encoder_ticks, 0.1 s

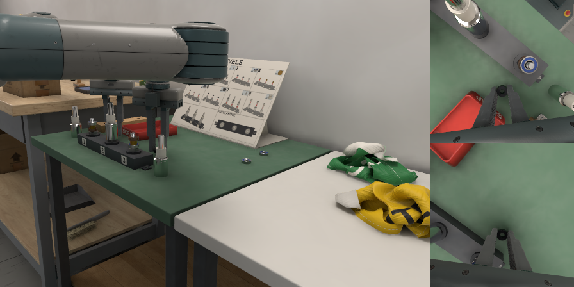R joints 91 33 -92 108 90 -88 -140, 573 -132 31, 0 0 -100, 56 -83 0, 23. L joints 97 29 -101 109 93 -81 129, 557 97 30, 0 0 -100, -77 64 0, 23. Torso joints 585. Base. Camera 47 -940 323, 65 71 -28, 74 -67 4
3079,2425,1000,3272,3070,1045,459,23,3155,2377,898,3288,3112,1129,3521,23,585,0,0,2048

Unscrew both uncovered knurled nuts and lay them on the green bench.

3068,2427,993,3272,3055,1054,460,0,3149,2373,882,3288,3100,1148,3523,0,585,0,0,2048
